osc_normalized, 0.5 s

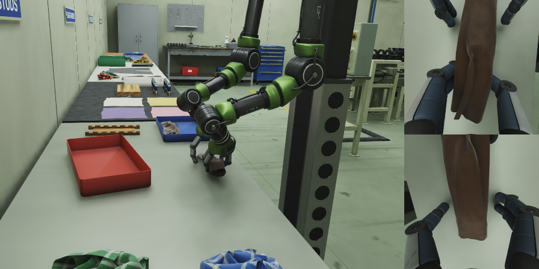R 324 25 843, 0 26 -97, 100 1 0, 84, tips 0 -51 146, 12 50 147, -12 50 147. L 327 128 845, 7 -46 -89, -100 0 -9, 6, tips 0 12 146, 12 -12 148, -12 -10 147. Base. Camera 637 1257 1316, -22 -93 -29, -98 21 4

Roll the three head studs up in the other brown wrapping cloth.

[-0.001, 0.002, -0.006, 0.000, 0.000, 0.000, -0.34, 0.000, 0.000, 0.000, 0.000, 0.000, 0.000, 0.000, 0.000, 0.000, 0.000, 0.000, 0.000, 0.000, 0.000, 0.000, 0.96, 0.000, 0.000, 0.000, 0.000, 0.000, 0.000, 0.000, 0.000, 0.000, 0.000, 0.000, 0.000]
